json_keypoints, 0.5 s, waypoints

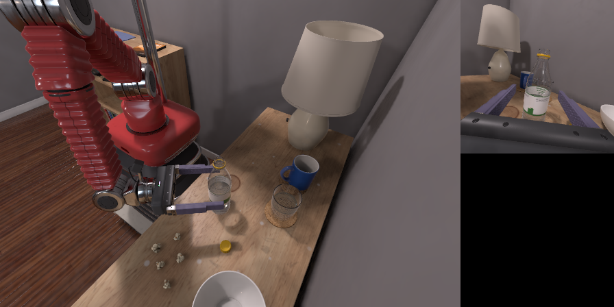R 489 -139 107, 76 64 -4, 64 -76 1, 112. Camera 695 -408 577, -37 60 -71, 83 55 2
{"arm": {"points": [397.3, -216.5, 111.4, 446.4, -88.7, 106.4, 531.7, -189.8, 107.2]}}

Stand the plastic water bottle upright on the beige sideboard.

{"arm": {"points": [330.9, -274.1, 132.0, 374.0, -140.0, 126.8, 470.1, -252.5, 128.0]}}
